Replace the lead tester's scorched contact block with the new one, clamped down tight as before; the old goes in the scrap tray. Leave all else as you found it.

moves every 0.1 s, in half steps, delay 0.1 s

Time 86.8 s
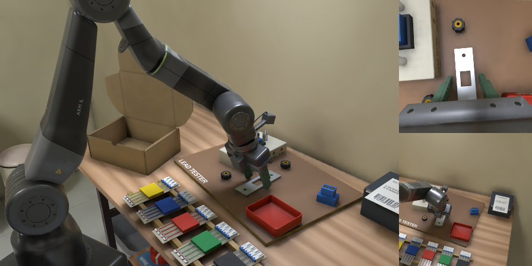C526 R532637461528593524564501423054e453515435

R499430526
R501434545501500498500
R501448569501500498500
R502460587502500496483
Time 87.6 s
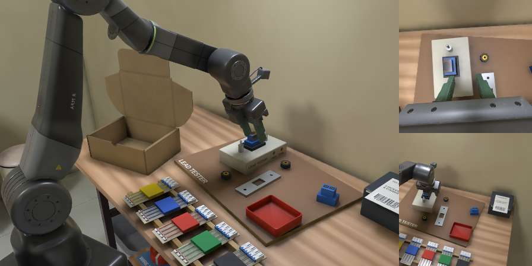C526 R533616486531592525564500423037e444513440

R500500542
R500502520
R499502506
hold
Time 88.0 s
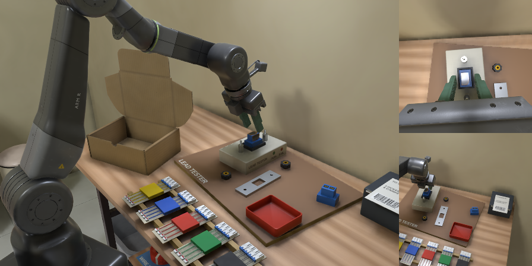C526 R533616496531591527564500423037e445514444

hold
hold
R496508498
R496518498
R496526498
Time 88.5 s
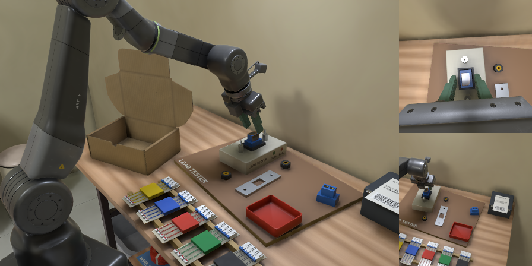C526 R533618497531591527564500423037e445515444

R498528499
R498522499
R498514499
R498506499
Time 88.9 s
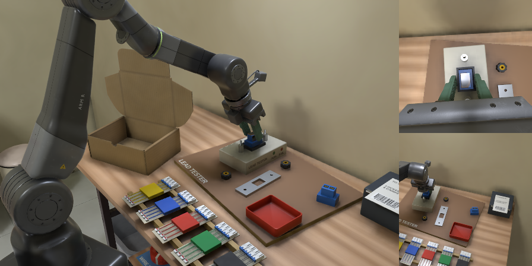C526 R533623497531591527564500423037e447516446

hold
hold
R496498498500502500476
hold
R498498499
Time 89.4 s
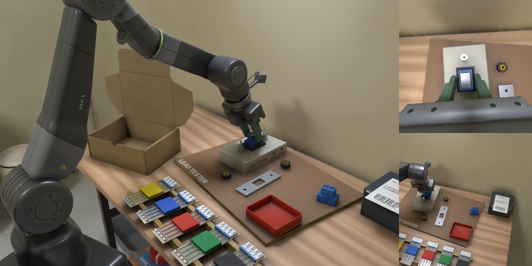C526 R533624497531591527564500423037e448516447

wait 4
R498498499500500500493
R498498499500500500504
hold
hold
hold
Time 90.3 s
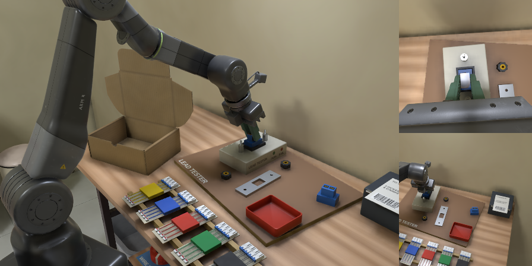C526 R533624497531591527564501423019e448516447

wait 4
R498492499
R499482497
R499462493500506500500
R498448486500512500500
R499452464499516502500
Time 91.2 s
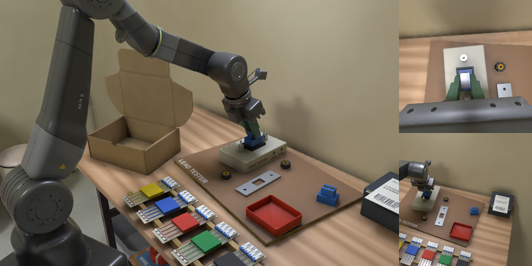C526 R533620496532591526562501422019e446515445

R501466436497522501500
R502488410499524502500
R502506395500524500500
R504516387498526499500
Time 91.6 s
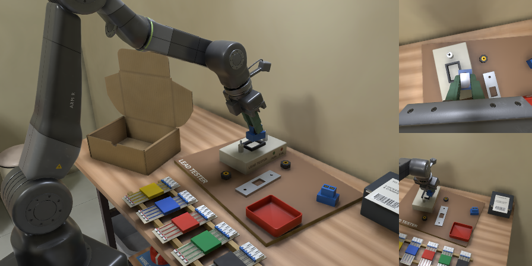C526 R534613487534592521552500415019e441512438

R502518386498526499500
R502518386498524499500
R502518386498524499500
R502518386500524500500
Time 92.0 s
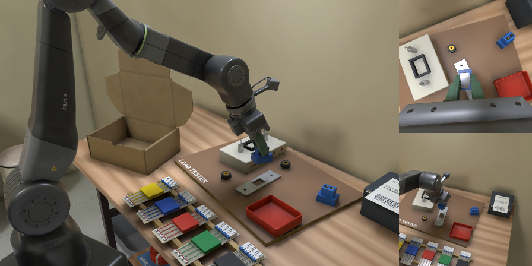C526 R535617459537592514533500406019e440510431

R501516388501524498500
R502516395499524497500
R502514406499522497500
R501510432498516499500
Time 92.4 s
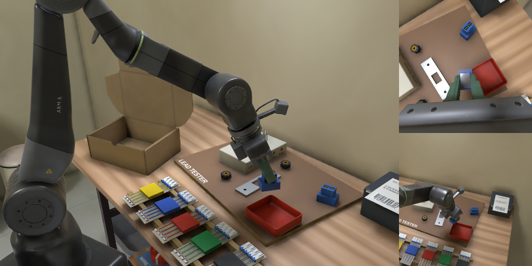C526 R536621435540591507516501401019e441509425

R500506458498510499500
R500502482
hold
hold
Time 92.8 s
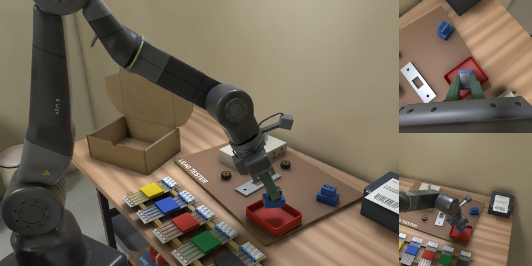C526 R536623425541591503508500400019e442509423

hold
hold
hold
R499498502
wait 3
R497506501
R496516500
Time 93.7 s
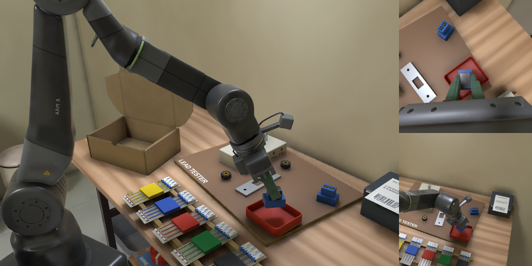C526 R536623425541591503508500400019e442509423

R496530500
R496536500
R497534501
R497524501
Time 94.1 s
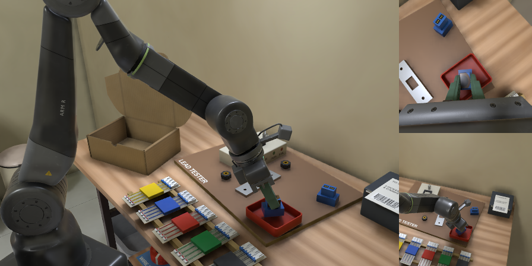C526 R536630425541591503508500400019e446511424

R496514500
R497508501
hold
hold
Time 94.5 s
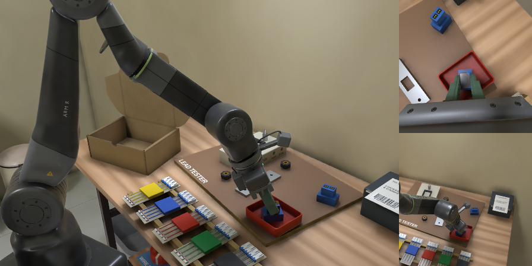C526 R536633425541591503508500400019e448512424

R497498501
hold
hold
hold
R500498500500500500514
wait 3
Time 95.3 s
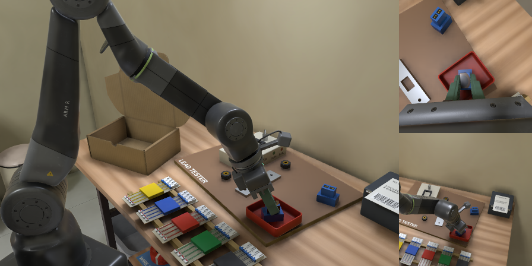C526 R536633425541591503508500400019e449512424

hold
hold
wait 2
R497494501
R497484501500496500518
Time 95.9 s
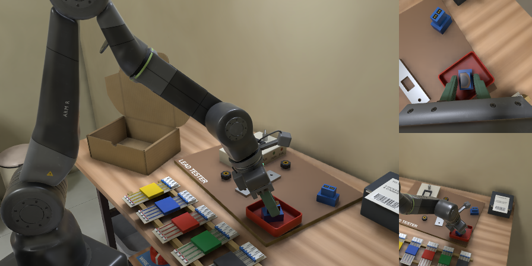C526 R536633425541591503508500400033e448512424

R499466502500488500500
R505452503499480502500
R521450512500468504500
R541460521500458504500
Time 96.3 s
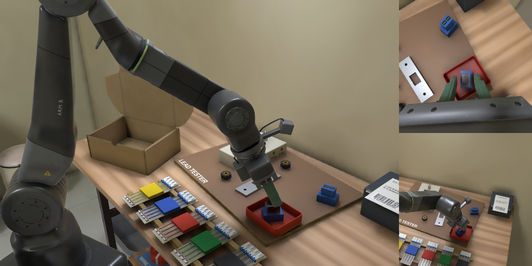C526 R537625425540592507519500402046e444510423

R563480530501450503500
R578500536502448501500
R589512541501448498500
R590514540502448496500
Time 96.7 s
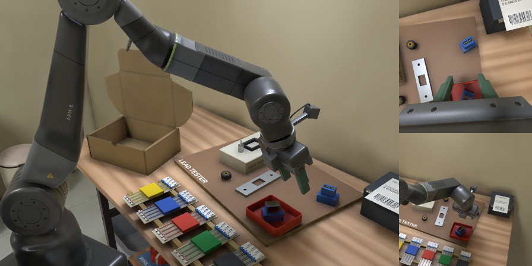C526 R551622432532592521553501415051e453514423

R582512536504452495500
R570510530504460495500
R547506522503472495500
R527502513502484496500
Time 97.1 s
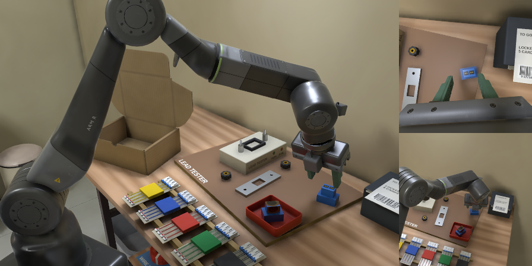C526 R569625440526591533578501437051e471524424

R511498505501492498500
hold
R498498499501500498500
hold
